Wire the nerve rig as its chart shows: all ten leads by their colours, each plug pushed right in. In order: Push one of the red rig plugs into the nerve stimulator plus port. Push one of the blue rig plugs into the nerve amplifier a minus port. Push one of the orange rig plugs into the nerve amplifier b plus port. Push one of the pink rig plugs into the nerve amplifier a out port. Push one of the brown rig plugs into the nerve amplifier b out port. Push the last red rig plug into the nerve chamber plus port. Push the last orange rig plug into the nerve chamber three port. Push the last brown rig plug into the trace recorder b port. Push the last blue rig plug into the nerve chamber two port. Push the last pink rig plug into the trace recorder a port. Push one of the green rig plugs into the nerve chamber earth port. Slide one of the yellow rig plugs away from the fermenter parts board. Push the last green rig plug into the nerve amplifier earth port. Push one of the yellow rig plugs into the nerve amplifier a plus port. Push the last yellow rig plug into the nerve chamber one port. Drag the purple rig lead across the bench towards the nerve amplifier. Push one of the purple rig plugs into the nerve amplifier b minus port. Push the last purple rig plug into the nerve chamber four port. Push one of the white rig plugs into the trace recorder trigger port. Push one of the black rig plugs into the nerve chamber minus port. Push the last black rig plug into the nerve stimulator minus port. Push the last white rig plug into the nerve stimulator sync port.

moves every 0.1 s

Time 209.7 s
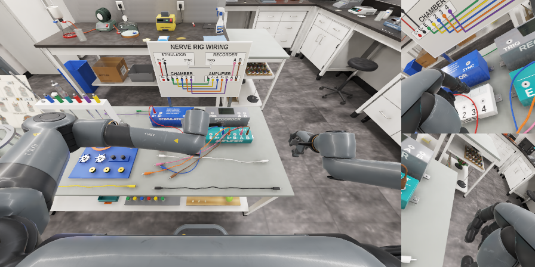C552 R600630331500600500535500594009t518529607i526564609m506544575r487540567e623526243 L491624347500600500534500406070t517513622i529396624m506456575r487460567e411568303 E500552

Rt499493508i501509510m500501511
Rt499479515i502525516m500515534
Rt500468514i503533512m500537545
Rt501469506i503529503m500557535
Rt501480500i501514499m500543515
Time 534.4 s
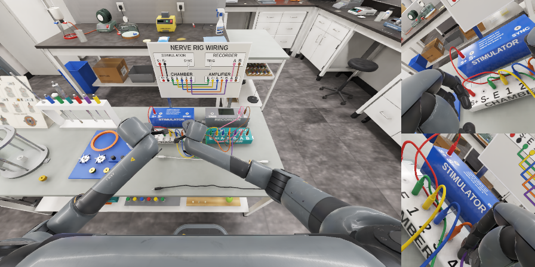C552 R483652369500599515468485594000t512546620i523541620m506554624r486543556e563609284 L443629342499600500534500406009t517472608i526436609m506456575r487460567e402610250 E500552

hold
hold
R497517500498500499500
hold
hold
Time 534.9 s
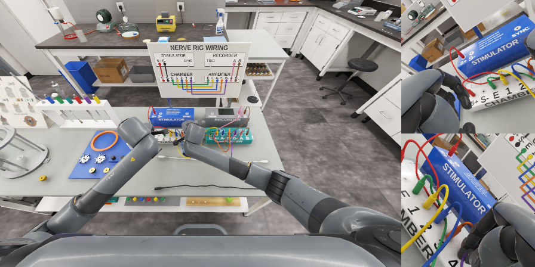C552 R482652369501598517468484593000t512547620i523541620m506554624r486543556e562609284 L443629343499600500534500406009t517472608i526436609m506456575r487460567e402611250 E500552

R498510500t508520491m500488494
R498504500t507511495i500504501m500494496r500499503
R497503500t504493501i501512503m500506500r500499505 L498503503
R497501500t502480503i502524505m500514501r500498508 L499502501
R497493500t502477503i502524505m500514501 L499504500
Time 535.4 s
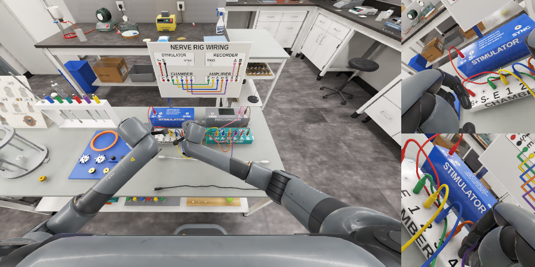C552 R483652367502599516468486594000t512545620i523543619m506557624r487542560e563609283 L444630342500600500534500406009t517472608i526436609m506456575r487460567e402610249 E500552

R499481501501500501500t504476504i502527506m500513501r500499505 L500508500
R505466505t506483501i502528504m500510500r500499503e511493506 L499514500500501500500
R516455508502500501500t506489501i502526503e518490508 L499517500
R532465504500500501500t502500500i502517501m500501500e527492500 L500518499
R540475499499501504500t499506500i500502500m500497500e533497491 L503518499
